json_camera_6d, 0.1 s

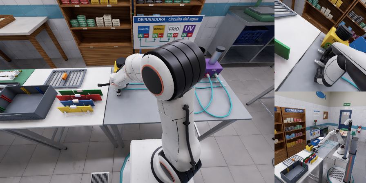R -144 -6 881, -5 62 78, -5 -79 62, 15, tips 24 40 155, 25 92 156, 9 62 105, -14 57 94, -30 55 84. Base. Head -2 52. Camera 688, 0 -62 -79
{"arm": {"position": [-0.144, -0.006, 0.881], "rotation": [-0.998, 0.007, -0.066, -0.046, -0.786, 0.616], "gripper": 0.015, "thumb": [0.024, 0.040, 0.155], "index": [0.025, 0.092, 0.156], "middle": [0.009, 0.062, 0.105], "ring": [-0.014, 0.057, 0.094], "little": [-0.030, 0.055, 0.084]}, "base": [0.000, 0.000, 0.000], "head": [-0.035, 0.907]}

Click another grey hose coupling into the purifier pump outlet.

{"arm": {"position": [-0.143, -0.006, 0.881], "rotation": [-0.998, 0.007, -0.065, -0.046, -0.786, 0.617], "gripper": 0.008, "thumb": [0.024, 0.045, 0.155], "index": [0.025, 0.088, 0.156], "middle": [0.009, 0.062, 0.105], "ring": [-0.014, 0.057, 0.094], "little": [-0.030, 0.055, 0.084]}, "base": [0.000, 0.000, 0.000], "head": [-0.033, 0.908]}
